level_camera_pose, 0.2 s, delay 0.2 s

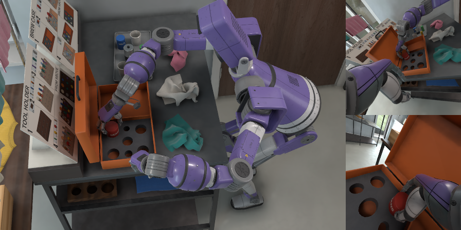R -281 1658 1133, 1 100 -2, -89 0 -46, 49, tips 16 13 124, 24 77 126, 6 77 125, -10 43 56. L -119 1525 851, 0 100 0, 60 0 -80, 32, tips 15 -23 124, 21 -70 126, 4 -70 125, -12 -70 122. Base. Camera 2507, -1 81 58, 100 2 0
R430914533501600498411500454049t500500500i500500500m500500500r500500500 L470881463500600500560500420032t500500500i500500500m500500500r500500500 B500500500

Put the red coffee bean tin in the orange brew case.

R430915533501600499411500454056t500495500i500505500m500505500r500499500 L470881463500600500560500420031r500499500
